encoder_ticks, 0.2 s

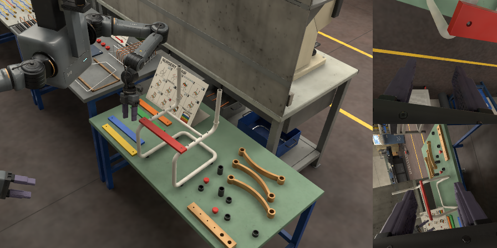R joints 79 125 -98 93 -25 59 -43, 283 -648 438, 75 50 -43, -29 -34 -90, 56. L joints 83 30 -94 126 -64 -19 70, 357 -6 314, 14 -39 -91, 92 -30 26, 55. Torso joints 473. Base. Camera 1133 -1313 1593, -25 71 -66, 93 36 3
2948,3471,928,3103,1760,2722,1553,56,2988,2387,976,3482,1315,1829,2842,55,473,0,0,2048

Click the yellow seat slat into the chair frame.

2948,3471,928,3103,1760,2722,1553,56,2934,2396,953,3504,1308,1768,3002,55,473,0,0,2048
